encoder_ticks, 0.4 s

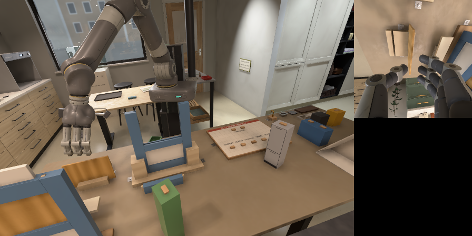R joints 7 28 -15 104 -7 38 -56, 635 -219 196, 24 -18 -95, 89 44 15, 25, tips 0 -25 175, 30 23 178, 0 23 178, -30 24 178. Torso joints 884. Base. Camera 1051 260 554, -86 -19 -47, -16 98 -9
2124,2363,1880,3229,1972,2475,1414,25,0,-25,175,30,23,178,0,23,178,-30,24,178,884,0,0,2048

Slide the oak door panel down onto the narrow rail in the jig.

2117,2372,1874,3220,1964,2479,1421,26,0,-25,175,30,23,178,0,24,178,-30,23,178,884,0,0,2048
